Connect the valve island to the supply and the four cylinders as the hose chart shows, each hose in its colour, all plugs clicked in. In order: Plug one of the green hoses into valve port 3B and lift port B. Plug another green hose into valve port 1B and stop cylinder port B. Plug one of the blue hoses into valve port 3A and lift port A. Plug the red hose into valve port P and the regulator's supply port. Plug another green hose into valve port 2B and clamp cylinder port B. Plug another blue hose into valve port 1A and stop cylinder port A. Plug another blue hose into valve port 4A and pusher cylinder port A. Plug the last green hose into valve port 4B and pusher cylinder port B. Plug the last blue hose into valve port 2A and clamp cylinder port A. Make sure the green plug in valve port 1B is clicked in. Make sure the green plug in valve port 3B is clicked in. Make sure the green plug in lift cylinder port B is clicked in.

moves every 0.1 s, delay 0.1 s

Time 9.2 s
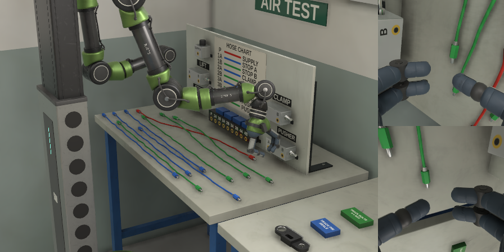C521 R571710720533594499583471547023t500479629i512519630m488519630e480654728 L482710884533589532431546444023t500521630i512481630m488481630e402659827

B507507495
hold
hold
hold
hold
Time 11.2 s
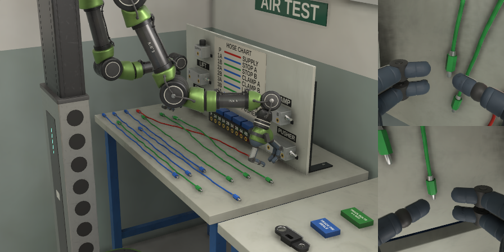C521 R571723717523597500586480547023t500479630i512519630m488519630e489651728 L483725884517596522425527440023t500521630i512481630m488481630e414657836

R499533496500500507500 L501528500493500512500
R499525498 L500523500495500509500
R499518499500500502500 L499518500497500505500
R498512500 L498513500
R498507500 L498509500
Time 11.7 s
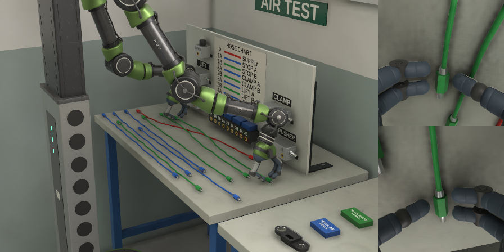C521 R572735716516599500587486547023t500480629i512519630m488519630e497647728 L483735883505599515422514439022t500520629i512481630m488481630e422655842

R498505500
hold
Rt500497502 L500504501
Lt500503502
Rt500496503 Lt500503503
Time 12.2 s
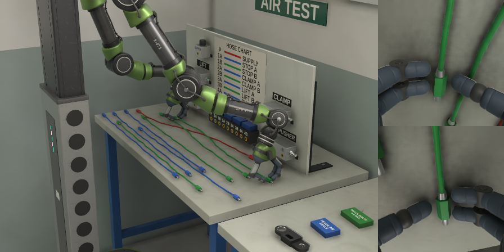C521 R571735715515599499587487547021t500481627i512519630m488519630e498646728 L483735883505599515422513439021t500519627i512481630m488481630e423654842

R499502501t500495503 Lt500504503
R499499501t500495504 Lt500504504
R499497501
R498496503t500495504
R497497504t500495503 Lt500505504
R497499503 Lt500505504
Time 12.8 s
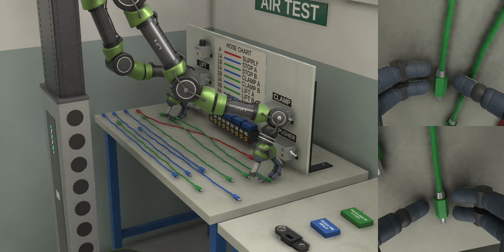C521 R571734716516599500587486547024t500478631i512519630m488519630e497647728 L483735883505599515422513439022t500520628i512481630m488481630e423654842

R497502502 Lt500505505
R498505501
R498506501t500499500 Lt500505505
R498506501
hold
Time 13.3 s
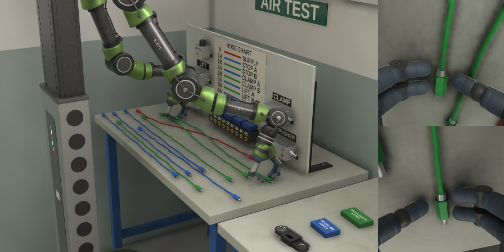C521 R571735716516599499587487547024t500479629i512519630m488519630e497647728 L483735883505599514422513439022t500520629i512481630m488481630e423654842

Rt500498502 Lt500506504
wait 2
Rt500503501i500495500m500495500 L499505500t500497501i500505500m500505500
R500503502t500504501 L499504500t500496500
Lt500495500
Rt500503501i500495500m500495500 Lt500496501i500505500m500505500
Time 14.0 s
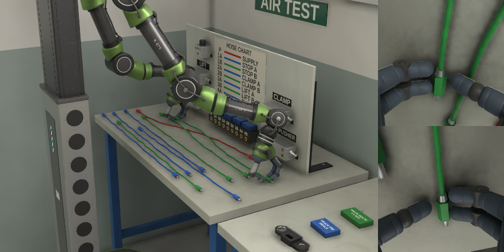C521 R571735716515599499587487547015t500483628i512515630m488515630e497647728 L483735883505599514422513439014t500516628i512485630m488485630e423654842

Rt500503501i500495500m500495500 Lt500497501i500505500m500505500
R498501500t500503501 Lt500499501m500502500
R498499500t500498501i500495500m500501500 L499500500t500503501i500505500m500499500
R498497500t500499501i500500501m500499500 L499498500t500498499i500502498m500503498
Rt500502499i500498498m500497498 L499497500
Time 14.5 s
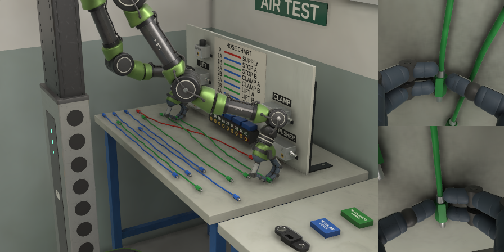C521 R571735717516599500587486547010t500485629i512510631m488513631e497647728 L483735883506599515422514439009t500514628i512489631m488486631e423655842

R498497500
Rm500497499 Li500501499
Ri500499500
hold
R500498500 L499499500
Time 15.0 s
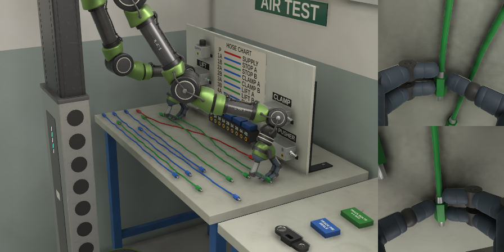C521 R571735717516599500587486547008t500486629i512510630m488512630e496648728 L483735883506599515422514439008t500514628i512489630m488487630e422655842

R500493500i500498499 L499494500500500498500
R499487501t500503499 L499488500501500496500
R497478501500499500500 L497480499503503493500
R494470503500498499500 L494475498505506490500
R489460507501494498500m500497499 L493472497505512488500
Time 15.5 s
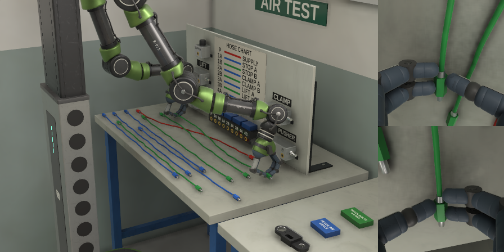C521 R571728717516599500587486548007t500486629i512510630m488512631e493649728 L483729883513598518422521442008t500514628i512489630m488487630e417656838

R486454511501490497500 L493472497503516488500
R485458513501488495500i500498499 L495477498502516491500
R486467514500488493500i500498499 L496483499501513493500
R487475514500489492500t500503498i500497499m500496498 L498487500501511495500t500498499i500501500m500503499
R487477515500489492500t500504498 L497488499500511496500t500497499
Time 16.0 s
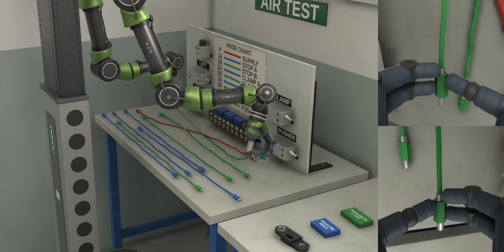C521 R565712722524597504577479561006t500487628i512509630m488511631e479655730 L481719882530594516415534460006t500512628i512490629m488488630e407658833

R484475519501487492500i500497499 L497484499500514495500i500502500
R479472526501484492500t500504498i500497498m500495497 L496481498500517494500t500496498i500502499m500504498
R476472531500481494500t500505498i500496498 L495480498500519494500i500503499m500505498
R475475534500479495500i500495498m500494497 L495480498499520494500t500496498i500503499m500506497
R476480536500479497500t500506497i500495497 L496480498499521495500t500496498m500507497
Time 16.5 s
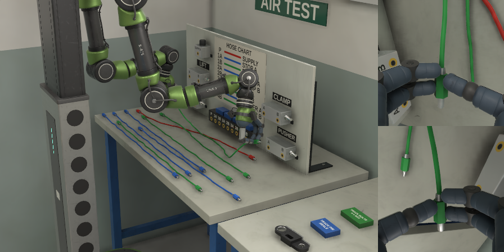C521 R557701734532594511557472577005t500488628i512509630m488511631e465658731 L480712881540591507411541481003t500511627i512492629m488488631e403659831

R476484537500479498500i500494497m500493496 L497480498499521495500t500495498i500502499
R477488538500479500500t500507497m500492496 L497481497499521495500t500494498m500508496
R477490538500479501500i500493496 L497481497498520495500t500494497i500502500m500509495
R477493538500478502500 L497481497498520494500t500494497i500503499m500510494
R477496538500478503500t500507496i500492495m500491494 L497481497497520494500t500493497i500503499m500511494
